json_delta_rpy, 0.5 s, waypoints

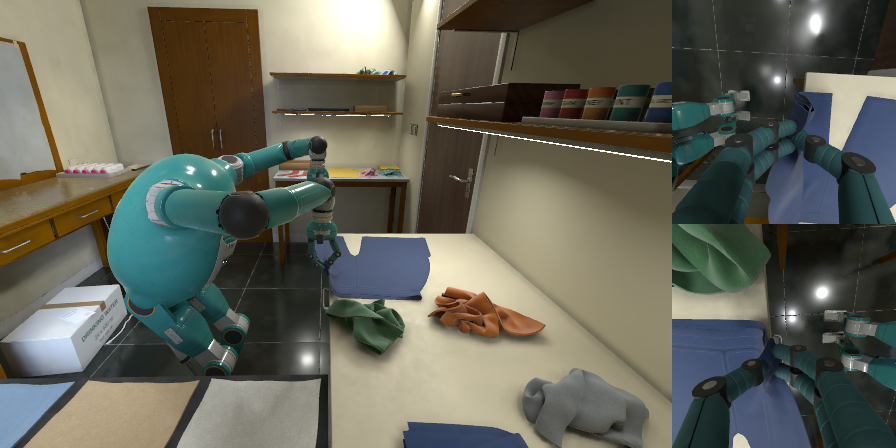R 467 -178 899, -1 0 -100, -100 -2 1, 0, tips 0 -18 143, 12 -4 144, -12 -5 144. L 438 232 975, -1 1 -100, 100 2 -1, 0, tips 0 17 143, 12 5 144, -12 5 144. Base. Camera 498 -1001 1347, 1 93 -36, 100 -1 1

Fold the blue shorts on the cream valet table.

{"right": {"position": {"x": 10.8, "y": -2.1, "z": 9.7}, "rotation": {"roll": 0.0, "pitch": -0.1, "yaw": -0.1}, "thumb": {"thumb_x": 0.0, "thumb_y": 23.3, "thumb_z": -11.2}, "index": {"index_x": 0.0, "index_y": -16.3, "index_z": -10.4}, "middle": {"middle_x": 0.0, "middle_y": -16.9, "middle_z": -10.4}}, "left": {"position": {"x": 44.6, "y": -2.3, "z": 26.3}, "rotation": {"roll": 0.1, "pitch": -0.2, "yaw": 0.0}, "thumb": {"thumb_x": 0.0, "thumb_y": -22.7, "thumb_z": -11.0}, "index": {"index_x": 0.0, "index_y": 15.8, "index_z": -10.0}, "middle": {"middle_x": 0.0, "middle_y": 15.6, "middle_z": -9.5}}}
